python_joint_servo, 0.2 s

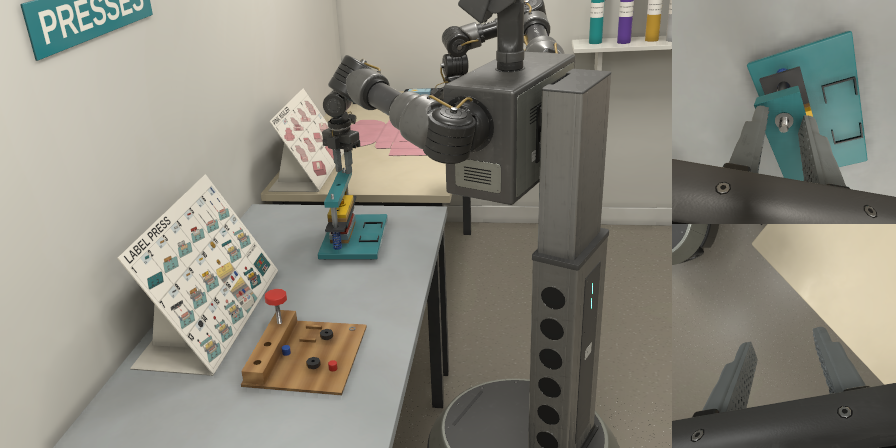R joints 121 61 -129 107 -75 10 50, 461 -470 991, 0 0 -100, 99 -13 0, 52. L joints 103 -16 -124 50 -68 33 67, 607 -29 974, 0 0 -100, -100 4 0, 29. Torso joints 756. Base. Camera -687 1573 1759, 58 -69 -43, -79 -61 -9
right.servo_j([2.111, 1.059, -2.256, 1.863, -1.304, 0.182, 0.872])
right.gripper.move(0.052)
left.servo_j([1.797, -0.282, -2.164, 0.873, -1.180, 0.582, 1.161])
left.gripper.move(0.029)
torso.move(0.756)
base.move(0.000, 0.000, 0.000)

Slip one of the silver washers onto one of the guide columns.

left.servo_j([1.799, -0.278, -2.160, 0.880, -1.181, 0.578, 1.163])
